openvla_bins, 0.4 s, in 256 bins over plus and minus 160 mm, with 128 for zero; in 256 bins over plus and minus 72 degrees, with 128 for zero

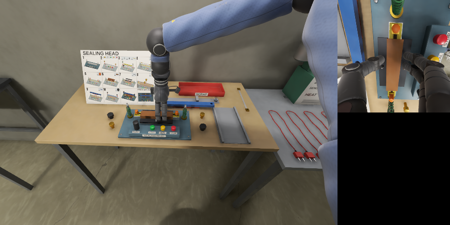R -33 1 758, 0 72 69, -5 69 -72, 48, tips 0 -36 176, 15 34 178, -15 35 178. Base. Head -4 43. Camera 572, 0 -72 -69

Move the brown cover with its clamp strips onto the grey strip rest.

128 130 130 128 128 128 81 128 128 128 128 128 129 128 128 128 128 128 128 128 128
